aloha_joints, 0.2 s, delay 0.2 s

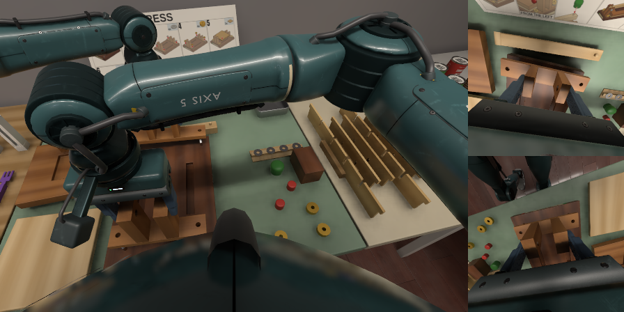R joints 92 -11 -89 98 -88 91 -79, 271 142 160, 0 0 -100, -14 99 0, 76. L joints 93 34 -100 84 93 -83 57, 526 177 121, 0 1 -100, 14 -99 -1, 76. Torso joints 379. Base. Head 0 51. Camera 106 0 501, 63 0 -78, 0 -100 0
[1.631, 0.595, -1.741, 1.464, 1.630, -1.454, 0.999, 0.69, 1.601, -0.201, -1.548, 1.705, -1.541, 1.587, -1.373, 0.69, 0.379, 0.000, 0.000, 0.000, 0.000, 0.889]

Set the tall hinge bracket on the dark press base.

[1.621, 0.616, -1.744, 1.517, 1.615, -1.441, 1.032, 0.60, 1.591, -0.209, -1.562, 1.735, -1.552, 1.575, -1.334, 0.60, 0.379, 0.000, 0.000, 0.000, 0.000, 0.888]
